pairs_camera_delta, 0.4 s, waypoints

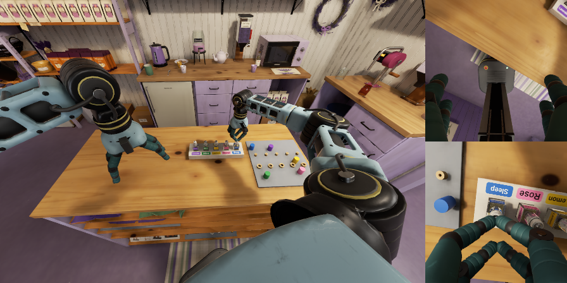R 126 -26 755, 0 69 72, -98 15 -15, 0, tips 19 -7 131, 19 6 131, -19 7 131, -19 -5 131. L -199 57 393, 0 69 73, 84 -39 37, 112, tips 19 66 131, 19 -66 131, -19 -66 131, -19 66 131. Head -33 47. Camera 638, 0 -69 -73

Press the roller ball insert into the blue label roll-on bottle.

R: position x=+1 y=-1 z=+0 rotation rx=+0.3 ry=+0.0 rz=+0.0 thumb thumb_x=+0 thumb_y=-3 thumb_z=-1 index index_x=+0 index_y=+2 index_z=-1 middle middle_x=+0 middle_y=+3 middle_z=-1 ring ring_x=+0 ring_y=-4 ring_z=-1 | L: position x=+0 y=-2 z=+3 rotation rx=-0.2 ry=-0.1 rz=-0.1
